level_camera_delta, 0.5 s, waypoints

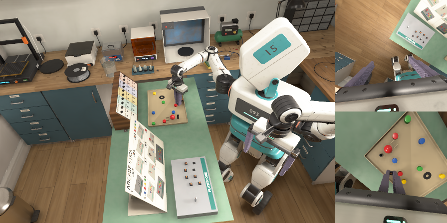R -2 1051 1098, -1 100 1, -69 -1 72, 13. L 295 727 443, 0 100 0, -70 0 72, 128. Base. Camera 1951, -5 72 70, 100 7 0

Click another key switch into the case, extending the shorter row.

R514500305499459500487 L500500500 B500500500
